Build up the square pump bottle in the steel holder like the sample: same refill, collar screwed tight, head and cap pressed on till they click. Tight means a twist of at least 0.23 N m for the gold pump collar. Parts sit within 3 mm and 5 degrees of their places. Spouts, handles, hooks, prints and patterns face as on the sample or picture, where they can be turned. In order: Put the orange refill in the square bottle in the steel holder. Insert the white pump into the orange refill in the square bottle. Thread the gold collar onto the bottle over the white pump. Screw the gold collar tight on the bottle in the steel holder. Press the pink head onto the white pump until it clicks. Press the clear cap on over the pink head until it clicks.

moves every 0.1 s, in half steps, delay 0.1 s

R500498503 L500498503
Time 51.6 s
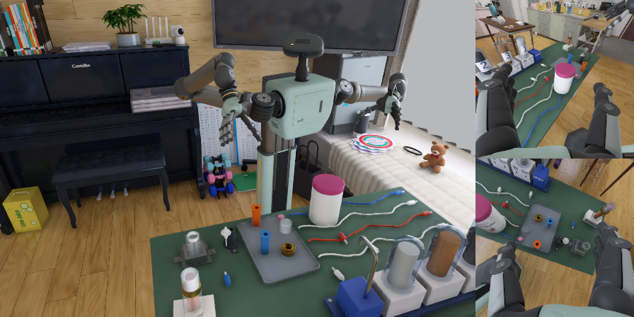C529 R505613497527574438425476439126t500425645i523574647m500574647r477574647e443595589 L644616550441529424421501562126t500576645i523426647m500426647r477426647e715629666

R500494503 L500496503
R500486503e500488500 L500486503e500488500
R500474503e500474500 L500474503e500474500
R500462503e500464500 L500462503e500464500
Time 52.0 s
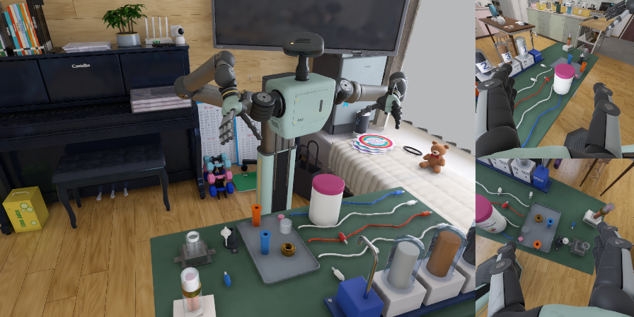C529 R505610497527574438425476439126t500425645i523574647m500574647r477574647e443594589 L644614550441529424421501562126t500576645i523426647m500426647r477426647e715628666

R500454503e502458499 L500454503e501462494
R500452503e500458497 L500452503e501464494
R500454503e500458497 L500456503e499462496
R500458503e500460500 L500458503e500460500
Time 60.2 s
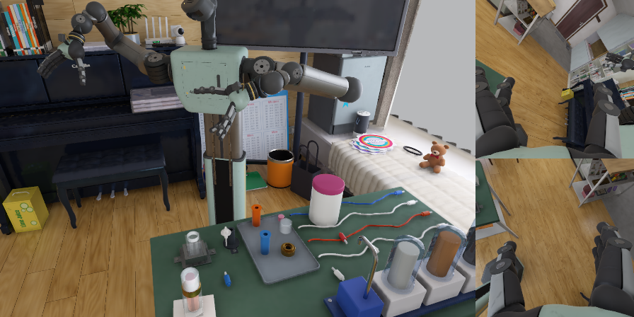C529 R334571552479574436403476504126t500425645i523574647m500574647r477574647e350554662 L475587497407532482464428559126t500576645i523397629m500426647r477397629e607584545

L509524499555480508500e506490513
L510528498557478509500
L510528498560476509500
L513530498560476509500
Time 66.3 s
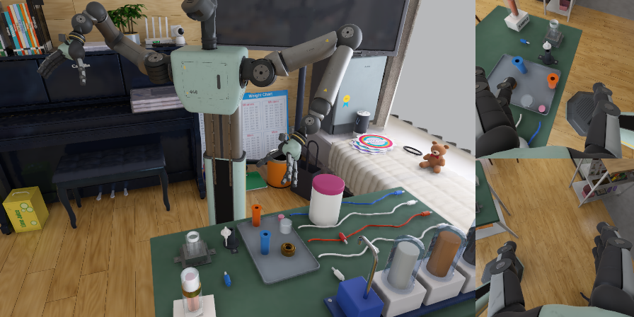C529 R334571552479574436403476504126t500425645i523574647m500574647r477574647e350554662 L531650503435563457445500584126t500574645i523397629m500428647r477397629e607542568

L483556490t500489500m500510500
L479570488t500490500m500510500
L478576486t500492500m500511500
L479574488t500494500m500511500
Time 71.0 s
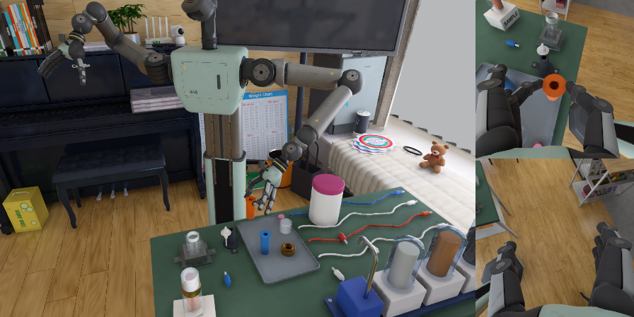C529 R334571552479574436403476504126t500425645i523574647m500574647r477574647e350554662 L511668488433563461449500586033t500526645i523419644m500475646r477419644e611581554

L430446452500512500500
L422452447500514500500
L419460447500514500500
L416470446500514500500
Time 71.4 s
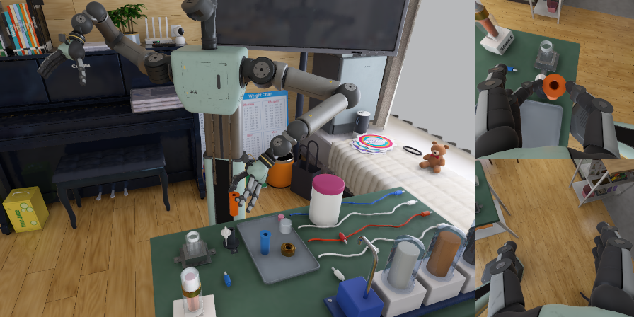C529 R334571552479574436403476504126t500425645i523574647m500574647r477574647e350554662 L493655477429563468459500591033t500526645i523420645m500475646r477420645e603599541

L417480448500514500500
L417486448500516500500
L421494450500514500500
L431502458500512500500
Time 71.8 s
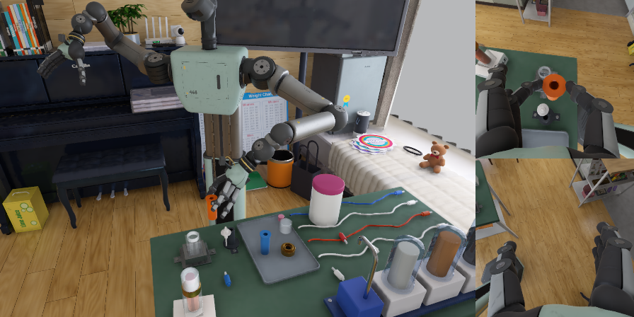C529 R334571551479574436403476504126t500425645i523574647m500574647r477574647e350554662 L477652466426563476469500595033t500526645i523420645m500475646r477420645e590609528

L439508465500510500500
L453510472500508500500
L469512480500506500500
L481508487
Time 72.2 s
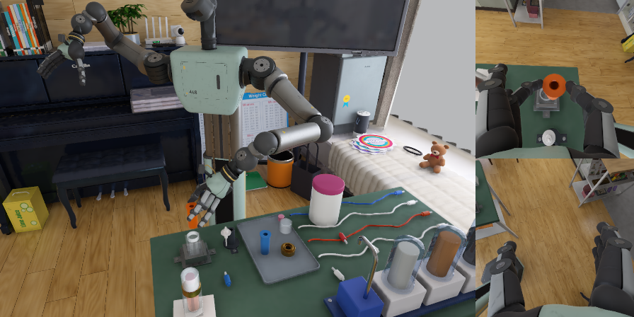C529 R334572551479574436403476504126t500425645i523574647m500574647r477574647e350554662 L462653457424563482477499597033t500526645i523420645m500475646r477420645e575614517

L488504494498502501500
L496502498
hold
hold
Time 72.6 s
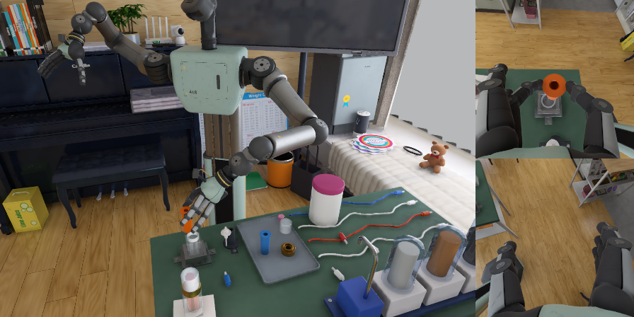C529 R334571552479574436403476504126t500425645i523574647m500574647r477574647e350554662 L459655455424563484479500598033t500526645i523420645m500475646r477420645e571615514

hold
hold
hold
hold
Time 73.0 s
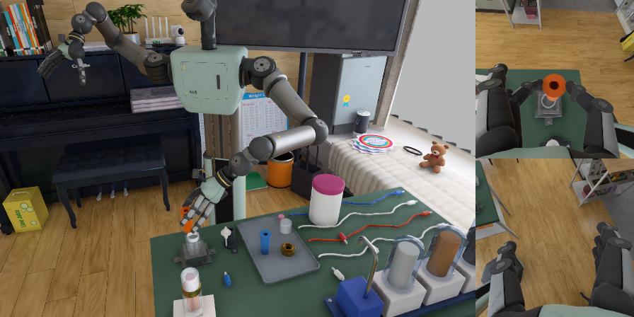C529 R334571552479574436403476504126t500425645i523574647m500574647r477574647e350554662 L459655455424563484479500598033t500526645i523420645m500475646r477420645e571615514

hold
hold
L504498502
hold
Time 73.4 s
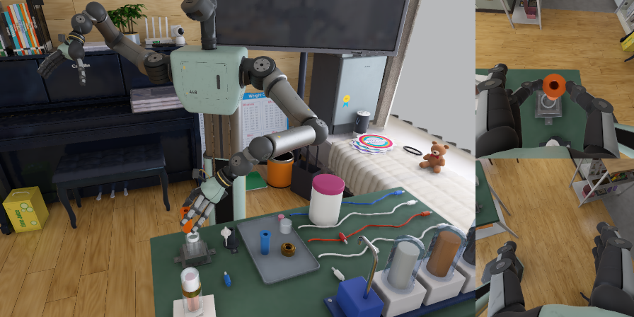C529 R334571552479574436403476504126t500425645i523574647m500574647r477574647e350554662 L459655455424563483479500598033t500526645i523420645m500475646r477420645e571615514

hold
hold
hold
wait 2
L506500501
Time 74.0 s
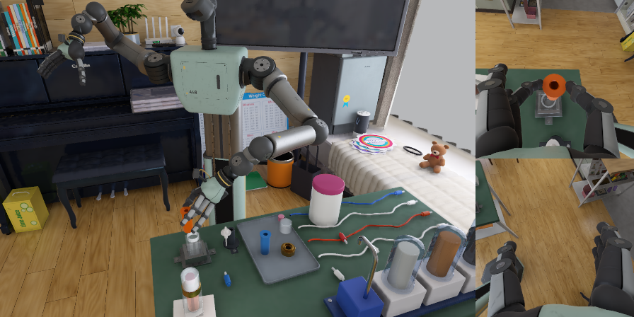C529 R334571552479574436403476504126t500425645i523574647m500574647r477574647e350554662 L459655455424563483479500598033t500526645i523420645m500475646r477420645e571615515

L507502500
L510504498
L514508495
L515512497
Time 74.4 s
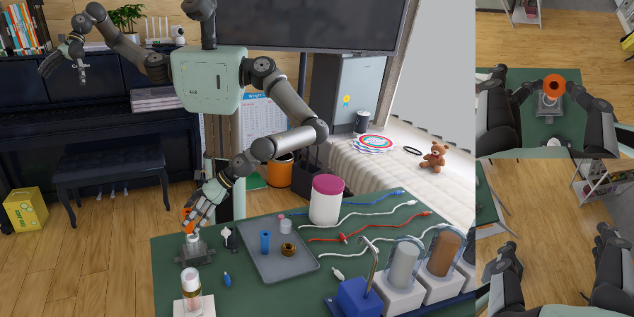C529 R334571552479574436403476504126t500425645i523574647m500574647r477574647e350554662 L461656454424563483479500598033t500526645i523420645m500475646r477420645e572615515

L513514498
L510518498
L507524500
L504530502
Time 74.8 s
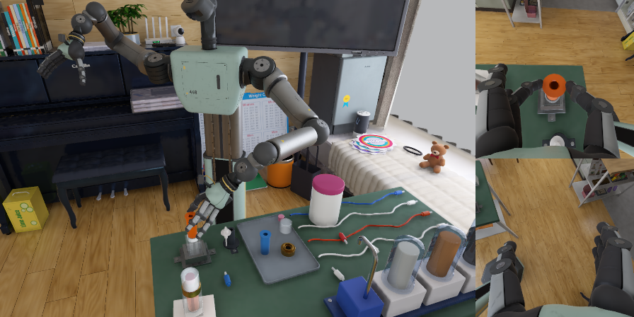C529 R334571552479574436403476504126t500425645i523574647m500574647r477574647e350554662 L463660453424563484479500598033t500526645i523420645m500475646r477420645e573616516

L501536502e497508502
L501544502
L501552502
L501550504
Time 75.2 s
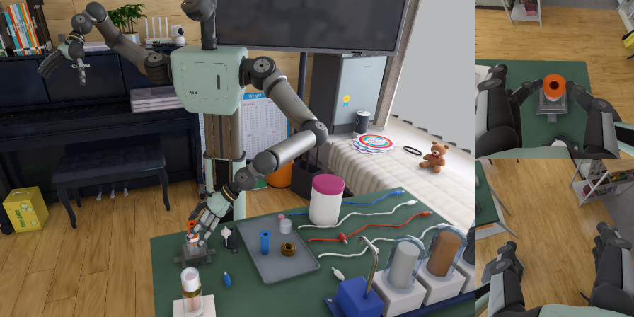C529 R334571552479574436403476504126t500425645i523574647m500574647r477574647e350554662 L463669453424563484479500598033t500526645i523420645m500475646r477420645e572618517

L502546503
L501534502
L502526503t500492498m500512497
L501514502t500497499m500504499
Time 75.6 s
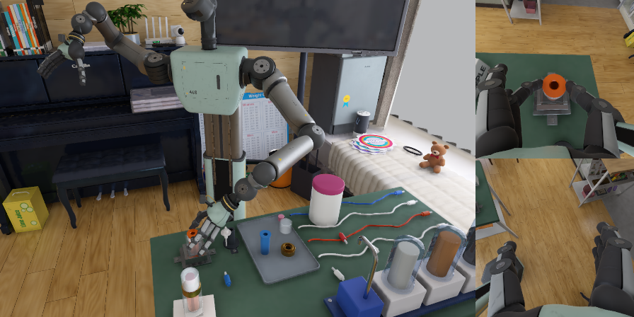C529 R334571552479574436403476504126t500425645i523574647m500574647r477574647e350554662 L463679453424563484479500598033t500526645i523420645m500475646r477420645e570622518

Lt500501500m500499500
hold
L503506500t500501500m500499500
Lt500501500
